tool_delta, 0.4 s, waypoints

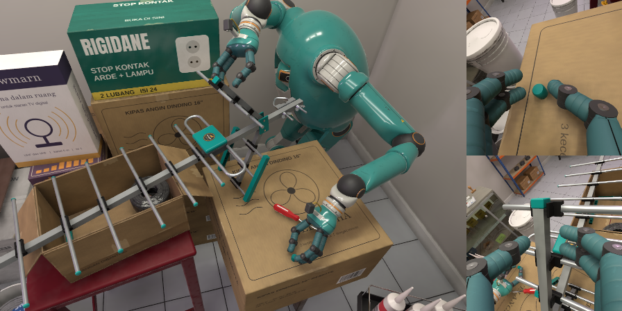R -11 437 663, -33 45 -83, -78 36 51, 33, tips 0 -25 145, 12 25 146, -12 25 146. L 172 800 390, -65 54 -53, -37 38 85, 26, tips 0 12 145, 12 -33 147, -12 -29 147. Camera 865, 0 73 68, 100 0 0

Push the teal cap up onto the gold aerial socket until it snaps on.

R500501517500499499503t500497501i500501501m500501501 L496499506501500500501t500501500i500500500m500500500
